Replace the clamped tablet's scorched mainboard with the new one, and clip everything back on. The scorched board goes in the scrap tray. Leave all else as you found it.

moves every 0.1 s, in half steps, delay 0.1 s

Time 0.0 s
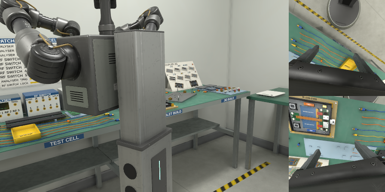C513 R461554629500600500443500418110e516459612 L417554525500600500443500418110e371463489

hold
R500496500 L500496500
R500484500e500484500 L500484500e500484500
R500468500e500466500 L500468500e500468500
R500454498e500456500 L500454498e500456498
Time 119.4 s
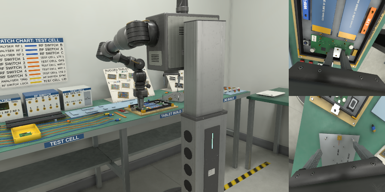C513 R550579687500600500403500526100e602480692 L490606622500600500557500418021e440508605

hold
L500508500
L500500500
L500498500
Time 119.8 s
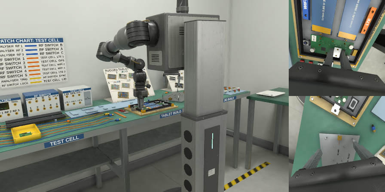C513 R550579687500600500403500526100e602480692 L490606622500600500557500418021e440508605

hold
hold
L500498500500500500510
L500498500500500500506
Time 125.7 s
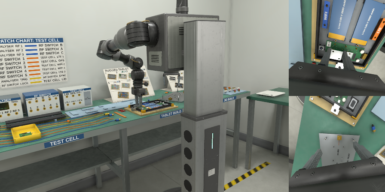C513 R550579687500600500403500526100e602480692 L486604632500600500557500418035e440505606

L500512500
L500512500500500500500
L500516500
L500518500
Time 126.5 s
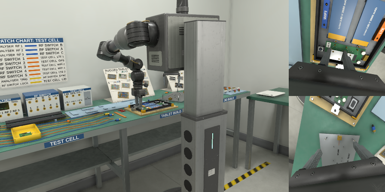C513 R550579687500600500403500526100e602480692 L486606632500600500557500418035e440507606

L500496500
hold
hold
L500498500500500500510
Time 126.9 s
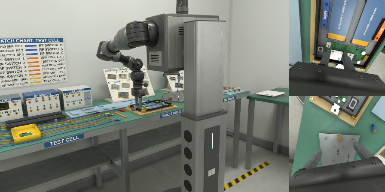C513 R550579687500600500403500526100e602480692 L486606632500600500557500418035e440507606

L500498500500500500504
hold
hold
L501498498
hold
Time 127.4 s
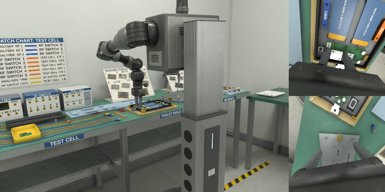C513 R550579687500600500403500526100e602480692 L486605633500600500557500418039e440507606

L500498500
L500486500
L498472499e496476502
L483462497e484466495
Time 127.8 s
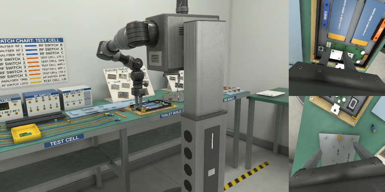C513 R550579687500600500403500526100e602480692 L486604632500600500557500418039e440506606

L466460494500500500484e470464484
L440470491e455468470
L419486486
L412502484
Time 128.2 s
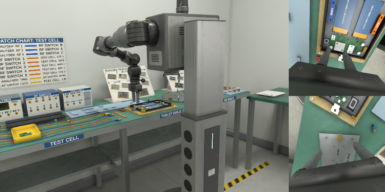C513 R550579687500600500403500526100e602480692 L479596631500600500557500418037e434498603

L416514484
L439532489
L462546493
L483546497
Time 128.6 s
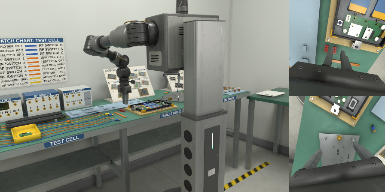C513 R550579687500600500403500526100e602480692 L462599629501600500557500418023e424499593

L495532501
L500518500
L500506500500498500500
L501500498
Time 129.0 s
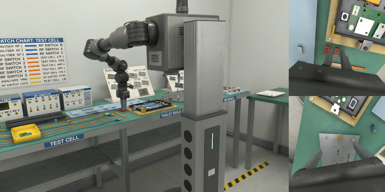C513 R550579687500600500403500526100e602480692 L460607628500600500557500418023e424504592

hold
L500502500
L500512500
L501520498
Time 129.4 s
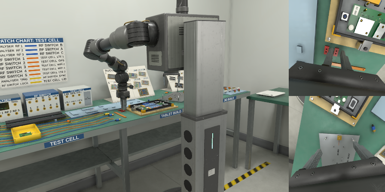C513 R550579687500600500403500526100e602480692 L460607628500600500558500418023e424504592

L501520498
L498512499
hold
L500502500
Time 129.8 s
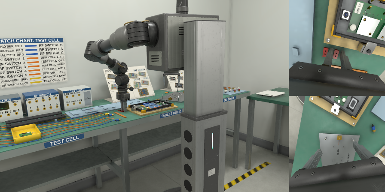C513 R550579687500600500403500526100e602480692 L460611628500600500558500418023e425507592

L502500501500500500477
hold
hold
hold
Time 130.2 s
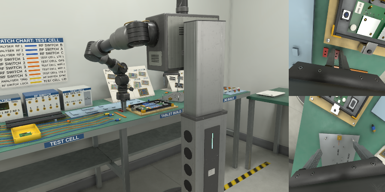C513 R550579687500600500403500526100e602480692 L460611628500600500558500418013e425507592

hold
hold
L500484500
L501466498
L510446499
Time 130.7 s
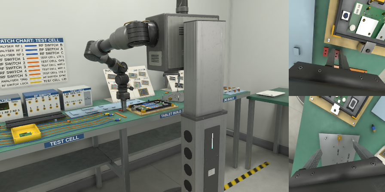C513 R550579687500600500403500526100e602480692 L460609628500600500558500418013e425506592

L525436497
L551448496
L578468496
L595484495
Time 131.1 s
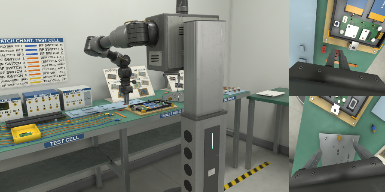C513 R550579687500600500403500526100e602480692 L468598627500600500558500419013e425499594

L602494494e563506555
L604502495e571506557
L602504494500502500500e575516553
L591510492e570524543
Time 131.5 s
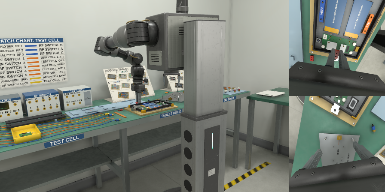C513 R550579687500600500403500526100e602480692 L490597626500600500558500418013e437500605

L571518494
L542528497
L514530499
L503520499
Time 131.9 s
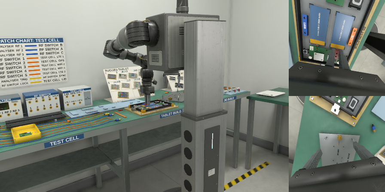C513 R550579687500600500403500526100e602480692 L502601625500600500557500418013e449505612

hold
hold
hold
L500502500
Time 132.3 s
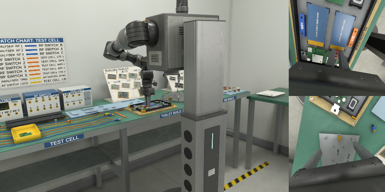C513 R550579687500600500403500526100e602480692 L502603625500600500557500418013e450507612

L499506502
L500508500
L500508500
L500510500
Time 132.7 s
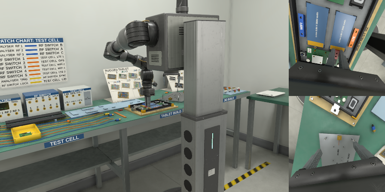C513 R550579687500600500403500526100e602480692 L502604626500600500557500418013e450508612

L500512500
L502516501
L502514501
L502516501
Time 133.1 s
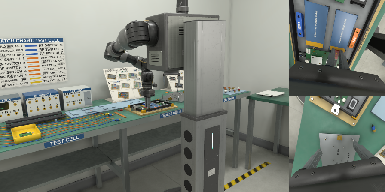C513 R550579687500600500403500526100e602480692 L502605625500600500557500418013e450509611

hold
L502506501
L502498501
L502496501
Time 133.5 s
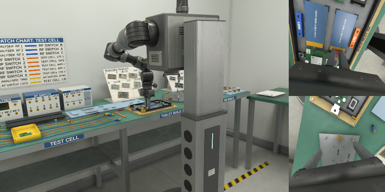C513 R550579687500600500403500526100e602480692 L502606625500600500557500418013e450509611

hold
hold
hold
L500500500
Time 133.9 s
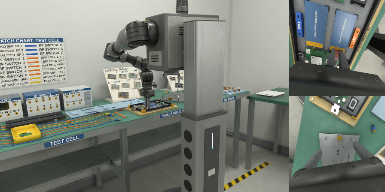C513 R550579687500600500403500526100e602480692 L502606625500600500557500418013e450509611

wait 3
L500500500500500500510
L500500500500500500506
hold
hold
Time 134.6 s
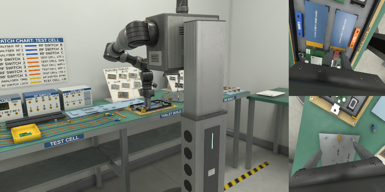C513 R550579687500600500403500526100e602480692 L502606626500600500557500418023e450509611

hold
hold
L501498498
L500484500
L499464502
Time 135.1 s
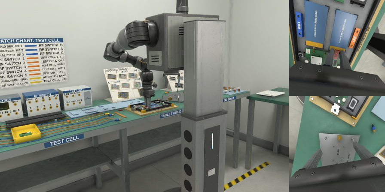C513 R550579687500600500403500526100e602480692 L502605625500600500557500418019e450509611

L476454504
L446458507500500500504
L414472513
L397488515500500500500
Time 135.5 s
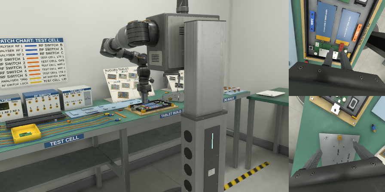C513 R550579687500600500403500526100e602480692 L495596627500600500557500418023e445502610

L390498515
L387500516
L389502517
L391506518
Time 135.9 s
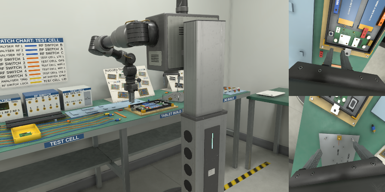C513 R550579687500600500403500526100e602480692 L471596630500600500557500418023e430498600

L410522513
L431542509
L461550507
L486542503
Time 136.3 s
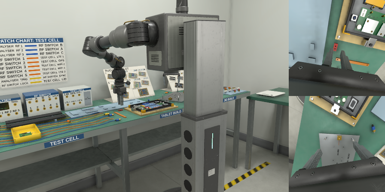C513 R550579687500600500403500526100e602480692 L453602633500600500557499418023e423499592

L500526500
hold
hold
hold
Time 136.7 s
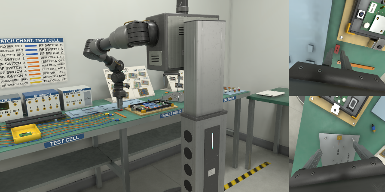C513 R550579687500600500403500526100e602480692 L453607633500600500557500418023e424503592

L500512500
L500524500
L501522498
L500512500
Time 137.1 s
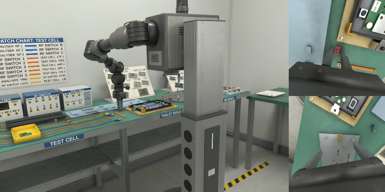C513 R550579687500600500403500526100e602480692 L453610633500600500557500418023e424505592

hold
L500502500
L500500500500502500477
hold
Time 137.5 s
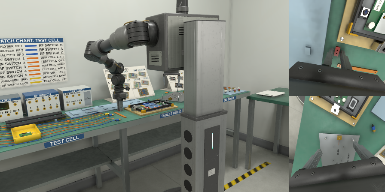C513 R550579687500600500403500526100e602480692 L453611633500600500557500418023e425506592

hold
L501500498
hold
hold
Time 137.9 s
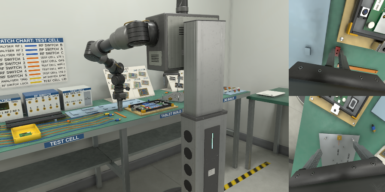C513 R550579687500600500403500526100e602480692 L453611633500600500557500418014e425506592

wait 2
L500486500
L500468500
L506448501
L520440503e499458509
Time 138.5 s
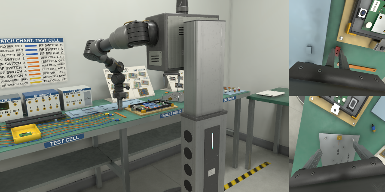C513 R550579687500600500403500526100e602480692 L453608633500600500557500418014e424504592

L544446505e513462522
L566462507
L584482512
L593494512
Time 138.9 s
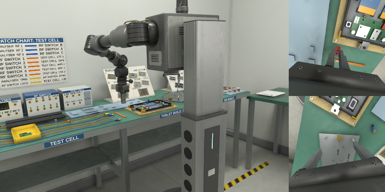C513 R550579687501600500403500526100e602480692 L461597634500600500557500418014e426497596

L598500513
L596504512
L583512511500498500500
L563520508
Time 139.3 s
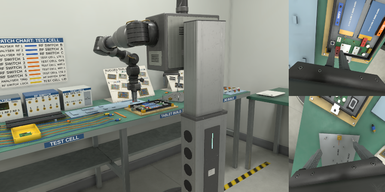C513 R550579687500600500403500526100e602480692 L481597637500600500557500418014e438499606

L535526505
L509528501
L498518499
hold
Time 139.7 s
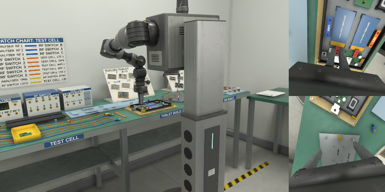C513 R550579687500600500403500526100e602480692 L490602638500600500557500418014e445504610

L500500500
hold
hold
L500502500
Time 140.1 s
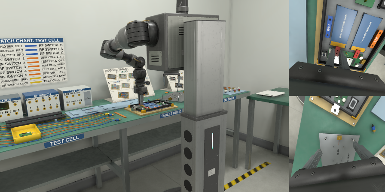C513 R550579687500600500403500526100e602480692 L490603638500600500557500418014e445505609

L499506502
L499508502
L500510500
L500510500
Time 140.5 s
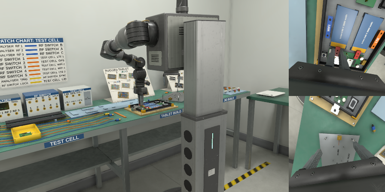C513 R550579687500600500403500526100e602480692 L490604638500600500557500418014e445506609

L500512500
L500514500
L501516498
L501518498
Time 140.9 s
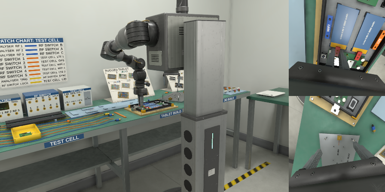C513 R550579687500600500403500526100e602480692 L490605638500600500557500418014e446507609

hold
L500508500
L500500500
L500498500
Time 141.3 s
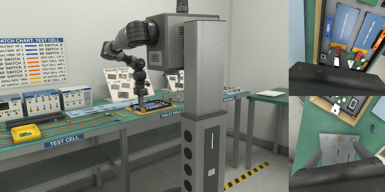C513 R550579687500600500403500526100e602480692 L490605638500600500557500418014e446507609

hold
hold
L500498500500500500510
L500498500500500500506
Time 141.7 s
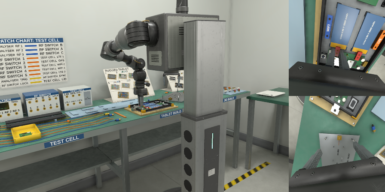C513 R550579687500600500403500526100e602480692 L490605638500600500557500418014e445507609

hold
hold
L501498498
L501482498500494500500
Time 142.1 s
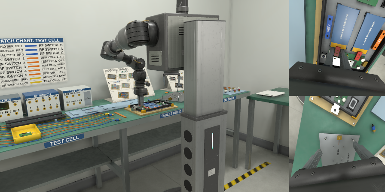C513 R550579687500600500403500526100e602480692 L490605638500600500557500418020e445507609

L498466496500484500500
L480458483500464500500
L459460463500442500504
L438474444500426500500e430488450
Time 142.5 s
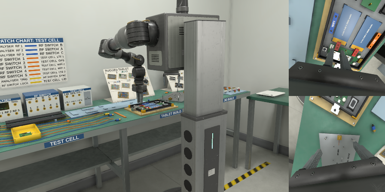C513 R550579687500600500403500526100e602480692 L487598636500600500572500431020e442503608

L427490432500418500500e427480444
L421498426500414500500e426478436
L421500426500414500500
L421504426498414499500
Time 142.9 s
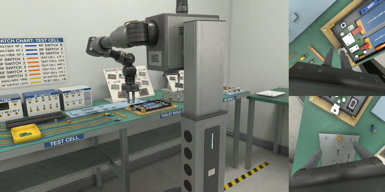C513 R550579687500600500403500526100e602480692 L472596621500600501599500484024e427500596

L423510430498416499500
L438530444500424500500
L460548462500434500500
L481550481499454502500
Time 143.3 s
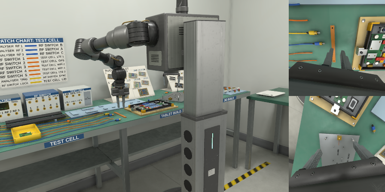C513 R550579687500600500403500526100e602480692 L457600608500600501591500541024e414503578

L494538494499474502500
L500522500500488500500
hold
hold
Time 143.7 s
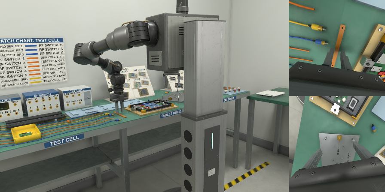C513 R550579687500600500403500526100e602480692 L456607607500600500582500557024e413509575

hold
L500510500
L500522500
L500520500
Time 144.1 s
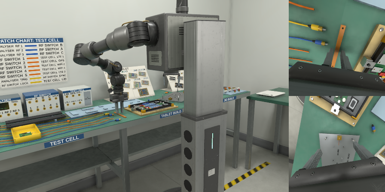C513 R550579687500600500403500526100e602480692 L456609607500600500582500557024e413510574

L500512500
L502506501
hold
hold
